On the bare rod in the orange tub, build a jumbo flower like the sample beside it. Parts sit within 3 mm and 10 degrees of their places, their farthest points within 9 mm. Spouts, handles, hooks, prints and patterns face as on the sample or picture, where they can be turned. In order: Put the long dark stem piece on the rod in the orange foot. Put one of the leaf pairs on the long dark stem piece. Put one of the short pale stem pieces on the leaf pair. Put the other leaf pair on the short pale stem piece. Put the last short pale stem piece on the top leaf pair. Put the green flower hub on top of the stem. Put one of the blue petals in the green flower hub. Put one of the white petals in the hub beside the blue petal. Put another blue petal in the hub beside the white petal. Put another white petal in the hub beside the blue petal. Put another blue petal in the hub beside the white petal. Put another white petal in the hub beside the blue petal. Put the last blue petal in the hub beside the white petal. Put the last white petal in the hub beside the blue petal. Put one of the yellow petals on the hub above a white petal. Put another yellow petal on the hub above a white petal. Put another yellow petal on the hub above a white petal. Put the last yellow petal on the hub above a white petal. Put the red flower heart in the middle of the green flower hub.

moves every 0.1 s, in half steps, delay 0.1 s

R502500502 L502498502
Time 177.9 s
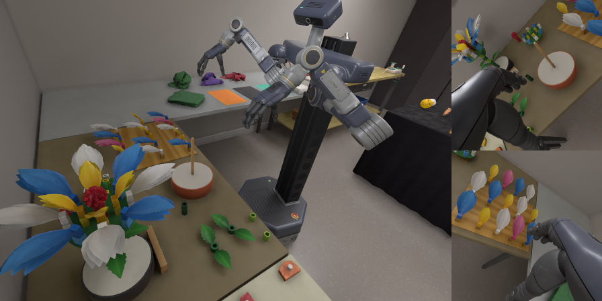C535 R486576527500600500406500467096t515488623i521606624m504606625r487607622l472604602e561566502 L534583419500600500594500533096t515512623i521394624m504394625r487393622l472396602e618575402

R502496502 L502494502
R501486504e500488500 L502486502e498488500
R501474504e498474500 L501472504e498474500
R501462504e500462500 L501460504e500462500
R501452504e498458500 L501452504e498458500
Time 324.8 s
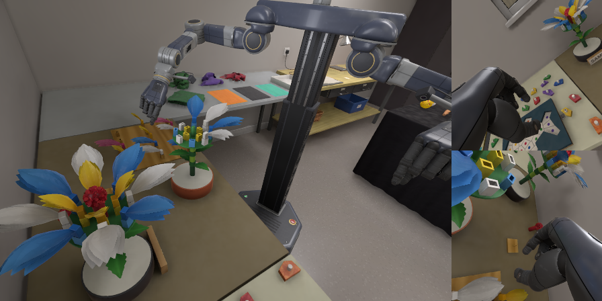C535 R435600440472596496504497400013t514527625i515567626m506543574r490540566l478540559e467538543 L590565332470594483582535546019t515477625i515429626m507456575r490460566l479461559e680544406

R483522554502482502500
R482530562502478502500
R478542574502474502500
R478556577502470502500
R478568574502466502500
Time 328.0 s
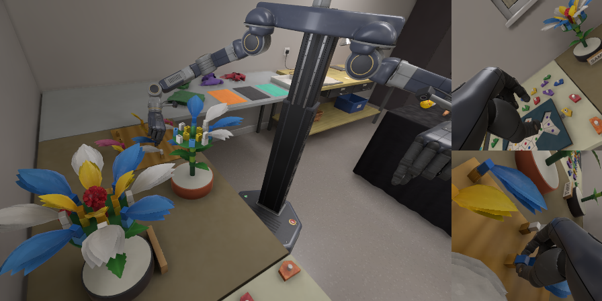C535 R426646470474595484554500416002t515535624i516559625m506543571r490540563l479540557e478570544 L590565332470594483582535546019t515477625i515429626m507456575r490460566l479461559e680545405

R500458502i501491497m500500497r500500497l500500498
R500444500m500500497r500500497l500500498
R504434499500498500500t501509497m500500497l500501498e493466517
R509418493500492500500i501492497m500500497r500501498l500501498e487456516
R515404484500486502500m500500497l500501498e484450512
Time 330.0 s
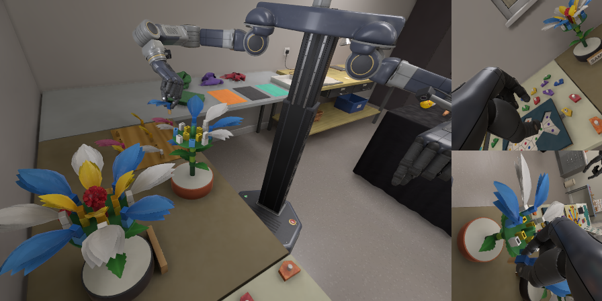C535 R455580430487594468595502468002t515535624i516559625m507545562r490543556l478541551e459537524 L590565332470594483582535546019t515477625i515429626m507456575r490460566l479461559e680544405

R537498455498484500500
R541498448498482500500
R551500435498476502500e498500421
R558506426498472502500e503496403
R559508424498472502500e511500405
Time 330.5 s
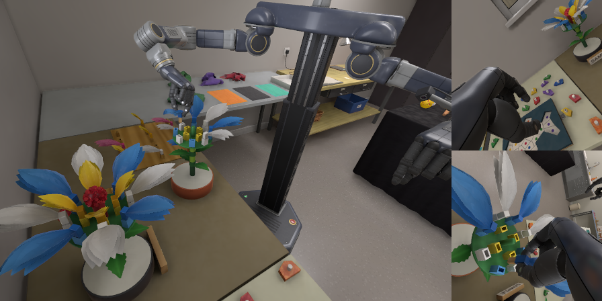C535 R468579414493594465599502488002t515535624i516559625m507545562r490543556l478541551e457537505 L590565332470594483582535546019t515477625i515429626m507456575r490460566l479461559e680545405

R546514442498478502500e512508421
R527516468500484500500e512510449
R512510488500490500500e508504475
hold
hold
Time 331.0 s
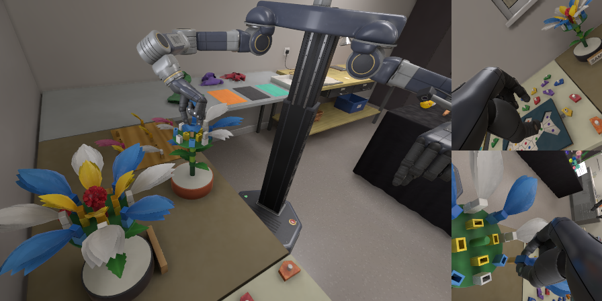C535 R478582399500593464600503507002t515535624i516559625m507545562r490543556l478541551e459537488 L590565332470594483582535546019t515477625i515429626m507456575r490460566l479461559e680544406

hold
hold
hold
R499504504498500498500
R499512504496498497500
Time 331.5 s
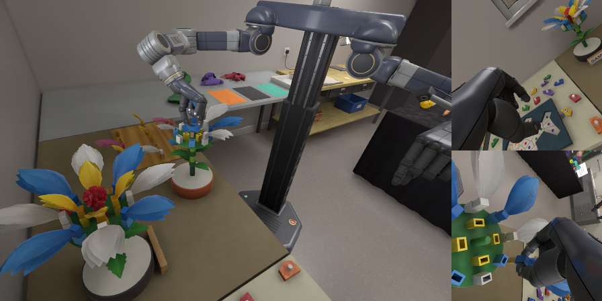C535 R478582400499593464600503507002t515535624i516559625m507545562r490543556l478541551e459537488 L590565332470594483582535546019t515477625i515429626m507456575r490460566l479461559e680544406

R499514504
R499512504
R498512502503502496500
R496512497507502495500
R497512495509502495500
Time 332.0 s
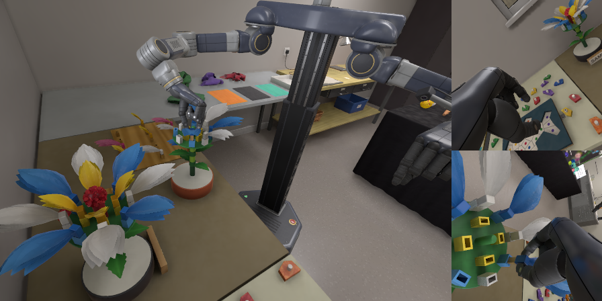C535 R478586400502593464600501507002t515535624i516559625m507545562r490543556l478541551e460540488 L590565332470594483582535546019t515477625i515429626m507456575r490460566l479461559e680544406

R496512497507502495500
R498508500505500497500
hold
R500500502500500500500
hold
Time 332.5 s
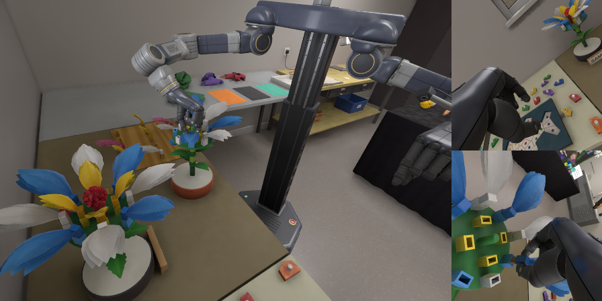C535 R477588399505595469600497507002t515535624i516559625m507545562r490543556l478541551e461541484 L590565332470594483582535546019t515477625i515429626m507456575r490460566l479461559e680544406

R499500504t501509497i502490496
R499506504500502500500t501513496i502487495
R499514504500504500500i502487495
R499518506500504502500t501514496
R499518506500504502500
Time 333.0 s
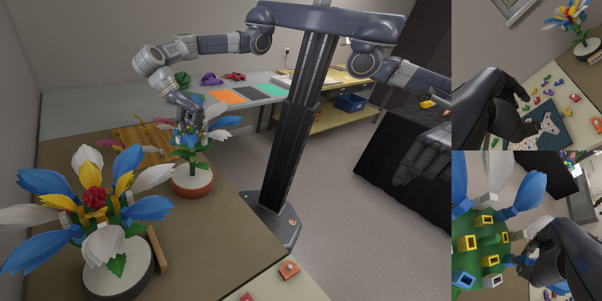C535 R477590399504595469600497505002t515535624i516559625m507545562r490543556l478541551e461542485 L590565332470594483582535546019t515477625i515429626m507456575r490460566l479461559e680544406

hold
Rt503513496
R499502504500496500500
R499498504500492500500t503509497i502490497
R499496504t501503499i501496499
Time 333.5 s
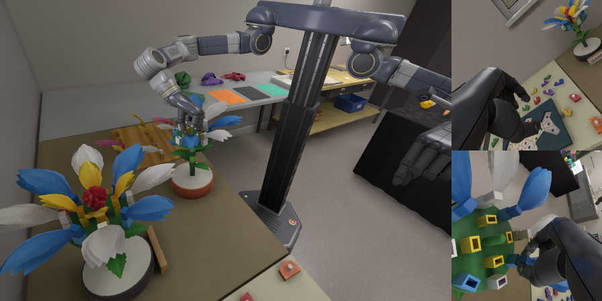C535 R477591399503595468600498504001t514536624i516559625m507545562r490543556l478541551e461543486 L590565332470594483582535546019t515477625i515429626m507456575r490460566l479461559e680544406

Rt500499500i500501500
R501498504t499498500i499502500
Rt499497500i499503500
Rt500497500i500503500
hold
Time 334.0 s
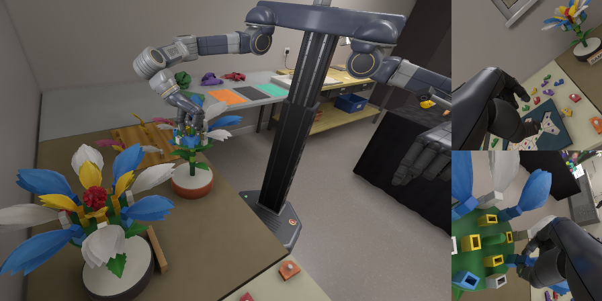C535 R477591399504595469600498506005t514533624i515562625m507545562r490543556l478541551e461543485 L590565332470594483582535546019t515477625i515429626m507456575r490460566l479461559e680544406

Rt500498500m500500501
R499496504t501498500m500499505r500498503l500500503
R500478510t501498500m500498507r500498506l500499503e495484503
R501462516m500499504r500500505l501498506e493474509
R512464514m500498504r500499503
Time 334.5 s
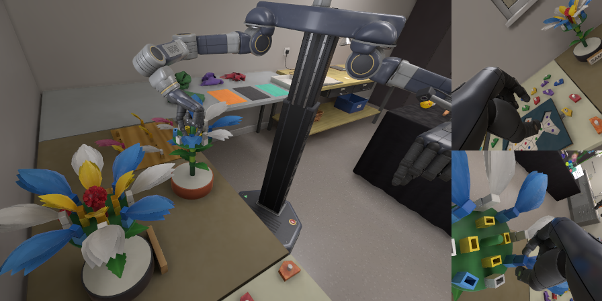C535 R477588400504595469600498507009t514530624i516564625m507544568r490541560l478541554e460541486 L590565332470594483582535546019t515477625i515429626m507456575r490460566l479461559e680545406

R523476506m500499504r500500502l500500503
R518488501i499500500r500500502l500500502
R506496501r500500502l500500502
Rm499501502r500500502
hold
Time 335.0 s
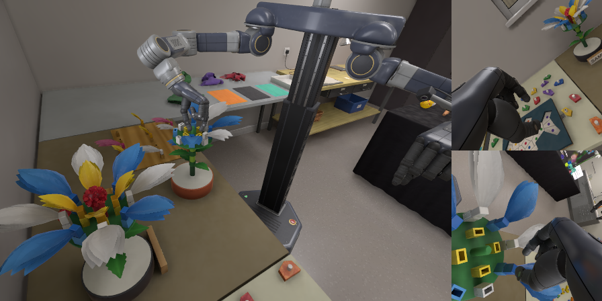C535 R480584401504595469600498506009t514529624i515564625m507543572r490541564l478539559e460539487 L590565332470594483582535546019t515477625i515429626m507456575r490460566l479461559e680545405

Rr500500502
Rm500501501r500499501
R501500504r500499501
R501500506m500500501
hold
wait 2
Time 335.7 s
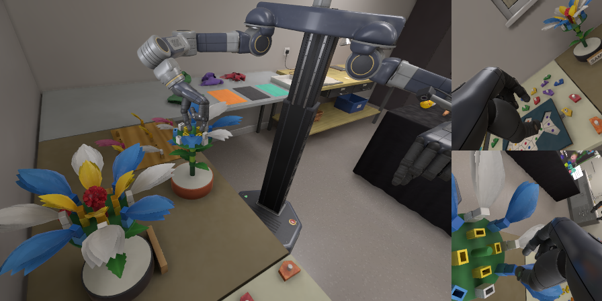C535 R480584402504595469600498506009t514529624i515564625m506543574r490540566l478540559e460539488 L590565332470594483582535546019t515477625i515429626m507456575r490460566l479461559e680545405

R500492502
R500482502t501497500i500503500
R501468504500504500500
R499458508500508500500
R489460520500514500500t500499500
R474470534500520500500e489480545
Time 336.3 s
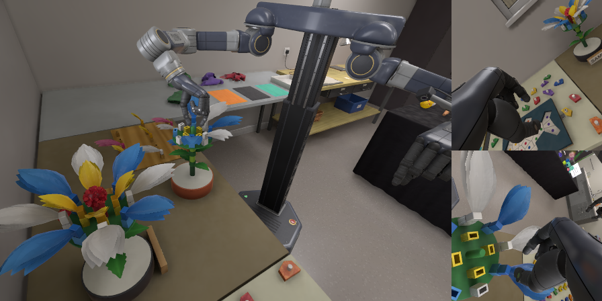C535 R480578402503595469600498503013t515527624i515567625m506543574r490540566l478540559e459536489 L590565332470594483582535546019t515477625i515429626m507456575r490460566l479461559e680545405

R454480558500526500500e486484573
R440486574500530500500e490494590
R445492568500526500500
R455498554500520500500
R455508554500522502500e503506557
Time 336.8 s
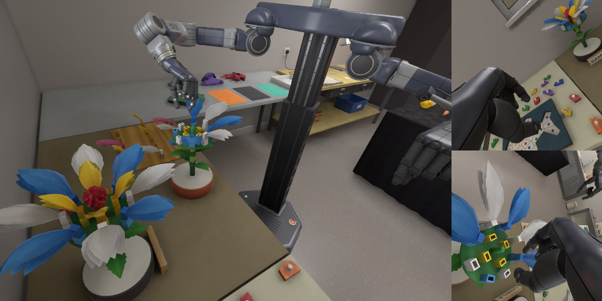C535 R468573416495595469598498480014t515527624i515567625m506543574r490540566l478540559e457534508 L590565332470594483582535546019t515477625i515429626m507456575r490460566l479461559e680545405

R450516563500526502500e509506574
R444532572500530500500e512516575
R442550574502534500500e518524576
R445566566502536500500e523532570
R454576558500536500500e525538561
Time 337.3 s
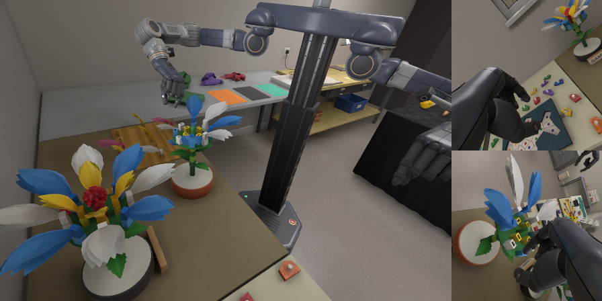C535 R452582436486595472588499452014t515527624i515567625m506543574r490540566l478540559e462539532 L590565332470594483582535546019t515477625i515429626m507456575r490460566l479461559e680545405

R465574543500530500500e523536546
R475568532502524502500e519534531
R480564525502522502500e517530523
R482564523500520500500e517530521
R480578527500522500500e519538519
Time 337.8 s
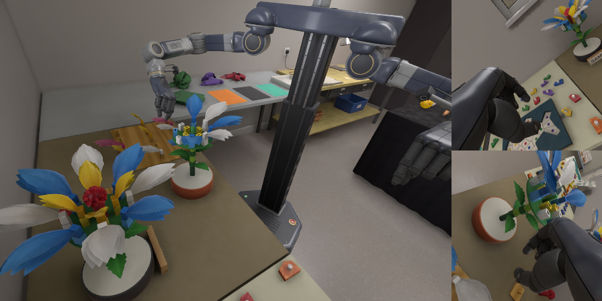C535 R443600445479595477574500432014t515527624i515567625m506543574r490540566l478540559e466547541 L590565332470594483582535546019t515477625i515429626m507456575r490460566l479461559e680545405

R477594531500526500500e523546518
R477604529500526502500e524550512
R482602525502522502500e522550503
R489586517502514500500e517544497
R497564508500508500500e511534492
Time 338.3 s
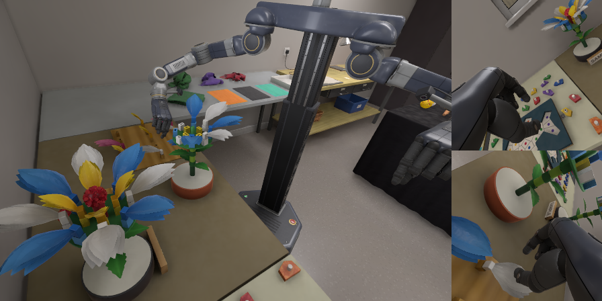C535 R437626452475595482557500418014t515527624i515567625m506543574r490540566l478540559e473560544 L590565332470594483582535546019t515477625i515429626m507456575r490460566l479461559e680545405

R500534502
R502510502
hold
hold
hold
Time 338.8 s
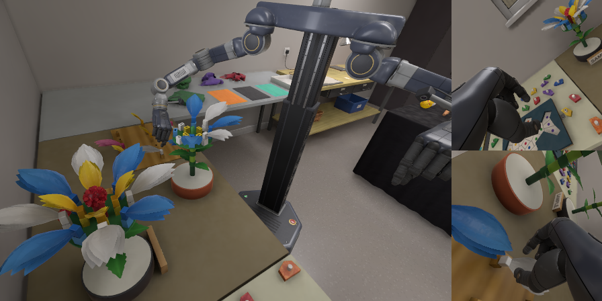C535 R437635453474595483554500416014t515527624i515567625m506543574r490540566l478540559e474564543 L590565332470594483582535546019t515477625i515429626m507456575r490460566l479461559e680545405

hold
R500498500
hold
hold
R502498500
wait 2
R502522502
